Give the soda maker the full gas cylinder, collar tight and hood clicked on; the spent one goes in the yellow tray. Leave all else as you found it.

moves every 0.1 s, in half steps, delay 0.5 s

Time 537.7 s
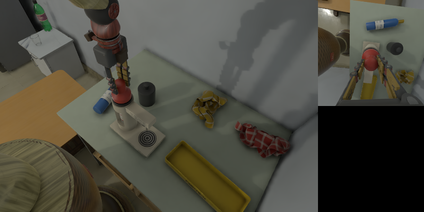C554 R468630367500600500548500588040e429484306

R499496498501384498500
R499496498501384498500
R499496498501384498500
R499496498501384498500
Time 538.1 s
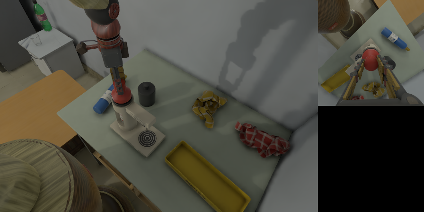C554 R468629367500600500469500595040e429484306

R499496498501384498500
R499496498501384498500
R499496496501384498500
R499496496501384498500
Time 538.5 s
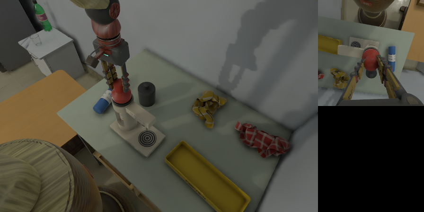C554 R468629367499600500407499536040e429484306

R499496496501384498500
R499496496501384498500
R499496496501384498500
R499496496501384498500
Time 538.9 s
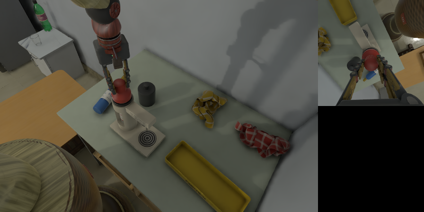C554 R468629367499600499413499451040e429484306

R499496496501384498500
R499496496502392499500
R499496496502434499500
R501496496501478498500
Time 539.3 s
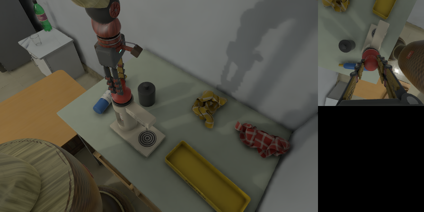C554 R468629368499600499483499402040e429484306

hold
hold
R501496496500500500510
hold
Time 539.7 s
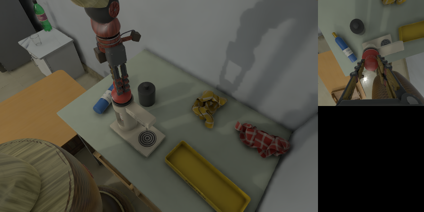C554 R468629368500600499563500423040e428484306

hold
R501496496500502500500
R499496498500510500500
R499498498502526501500
R499498498502562499500
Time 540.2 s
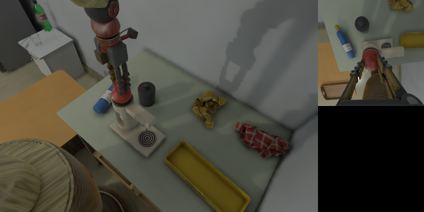C554 R468629368500600499571500429040e429484306

R499496496500598500500
R499496496500614500500
R501498498500616500500
R501498498502616501500
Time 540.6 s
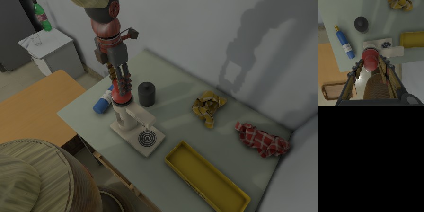C554 R468629367500600499569500427050e428484306

R501498498502616501500
R499498496500616500500
R499498496500618500500
R501496498502618501500
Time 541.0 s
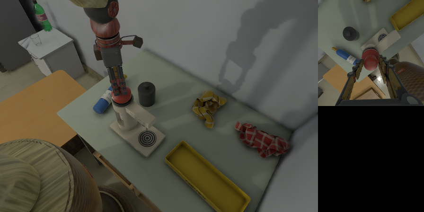C554 R468629367500600500511500401050e428484305

R501496498502616501500
R501496496500616500500
R499498496500616500500
R499498498502616501500
